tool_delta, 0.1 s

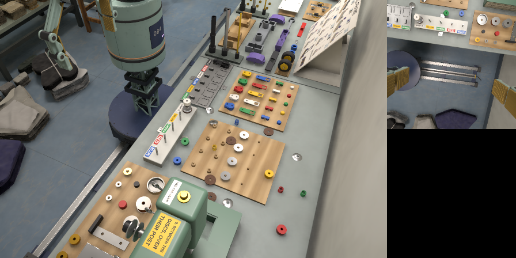R -273 451 664, 0 100 0, -42 0 -91, 176. Base. Camera 1590, 0 76 65, 100 0 0

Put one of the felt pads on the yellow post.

R510495502500500498460 B500500500
